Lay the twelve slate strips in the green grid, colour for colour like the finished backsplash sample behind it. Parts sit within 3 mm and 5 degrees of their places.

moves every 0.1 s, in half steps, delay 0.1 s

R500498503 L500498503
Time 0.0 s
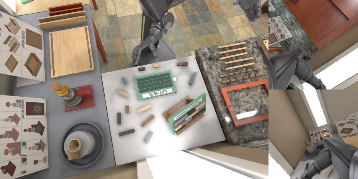C573 R511652329510540409401496487081t513490603i518589604m503590605r489590602l476588586e486588404 L608617368445488417417495556080t513510603i518411604m503410605r489410602l476412586e663601465

R500494503 L500494503
R500480503e501482498 L500482503e500484500
R499462504e501464498 L499462504e500466500
R499444504e500448500 L499444504e500448500
R499432504e498442506 L499432504e499440504
R500432503e499442504 L499434504e498442503
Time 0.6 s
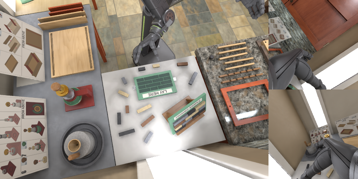C573 R511647329510540409401496487081t513490603i518589604m503590605r489590602l476588586e486583405 L608612368445489417417495556080t513510603i518411604m503410605r489410602l476412586e663597466

R500438503e502444501 L500440503e499444502
R500444503e502446497 L500444503e500446500
R500450503e503448492 L500450503e502448497
R500460503e503452485 L500460503e503454492
hold
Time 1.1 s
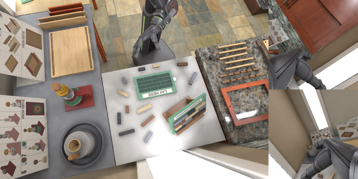C573 R511634329510540409401496487081t513490603i518589604m503590605r489590602l476588586e485572406 L608599368445489417417495556080t513510603i518411604m503410605r489410602l476412586e663585466

hold
hold
hold
hold
B500500499
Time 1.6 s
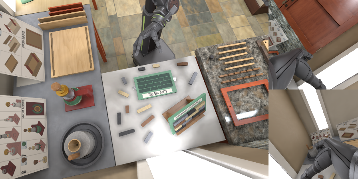C573 R511632329510540409401496487081t513490603i518589604m503590605r489590602l476588586e486568404 L608597368445489417417495556080t513510603i518411604m503410605r489410602l476412586e663581465

B503498493
B506494483
B510490471
B514487460
B517484451
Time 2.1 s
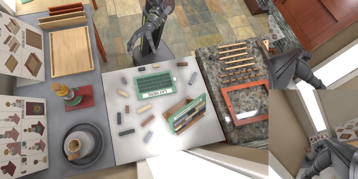C573 R502631329505540408400496493081t513490603i518589604m503590605r489590602l476588586e482568404 L601597362440488421421495561080t513510603i518411604m503410605r489410602l476412586e662582457

B520481442
B522478434
B524476428
B526474423
B527473419
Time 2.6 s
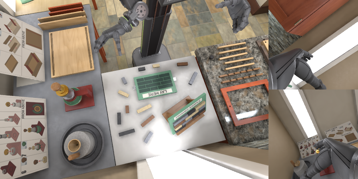C573 R465631329484540410401496516081t513490603i518589604m503590605r489590602l476588586e464568408 L569597339423488437437495577080t513510603i518411604m503410605r489410602l476412586e652581421

B527472417
B527472418
B527473420
B526474422
B525476427
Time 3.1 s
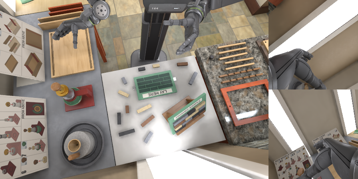C573 R424632341460540417409496542081t513490603i518589604m503590605r489590602l476588586e442568419 L527597322409489459460495591080t513510603i518411604m503410605r489410602l476412586e625581376

B523478433
B520480441
B517483449
B514487459
B511490470
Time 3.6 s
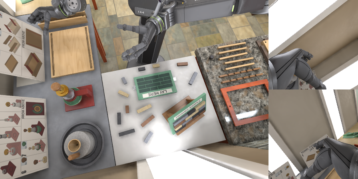C573 R389632361441540430422496563081t513490603i518589604m503590605r489590602l476588586e428568431 L485597318402489483483495598080t513510603i518411604m503410605r489410602l476412586e596581347

B507494481
L509498501
hold
hold
hold
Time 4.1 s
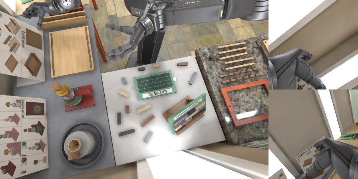C573 R384631366438540432425496566081t513490603i518589604m503590605r489590602l476588586e425568435 L478597319401488487488495599080t513510603i518411604m503410605r489410602l476412586e588581341

hold
hold
hold
hold
hold
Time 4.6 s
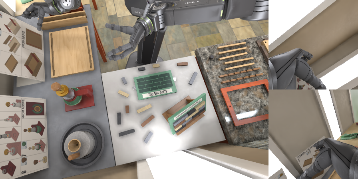C573 R384632366438540432425496566081t513490603i518589604m503590605r489590602l476588586e424568434 L477597318401489487488495599080t513510603i518411604m503410605r489410602l476412586e587581341

hold
Ri499500500m500494500r500499500
Ri497500500m500472495r500483501l501493503
Ri496500500m501453477r501456489l503469505
Ri496500500m502456463r502446464l506449489
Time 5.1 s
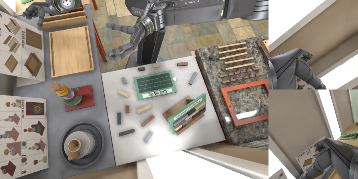C573 R384632366438540432425496566079t513490603i516589604m503573604r489581603l477584588e424568435 L478597319401489487488495599080t513510603i518411604m503410605r489410602l476412586e587581341

Rm502474466r502462455l505453465
Rr501486464l504475460
Rm500498493l501495474
Rm500499495r500500496l500501491
Rm500500496r500500498
